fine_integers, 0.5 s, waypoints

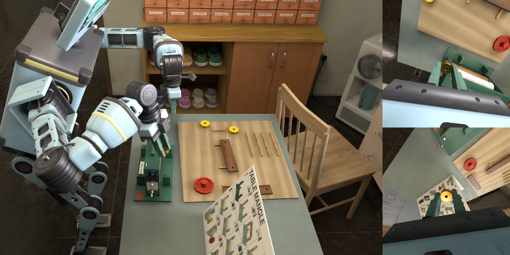R 445 -388 303, 30 -15 -94, 43 90 -1, 27. L 471 -54 208, 0 0 -100, 17 -98 0, 25. Base. Camera 470 -1236 1128, 5 76 -65, 100 -4 4
44510,-38844,30338,6134,27355,-1143,2695,47136,-5364,20801,-31285,-2734,28,2513,0,0,0

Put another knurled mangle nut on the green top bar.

44483,-38841,30347,6133,27351,-1137,11,43038,-8671,22519,-30541,-7323,171,0,-4,18,0
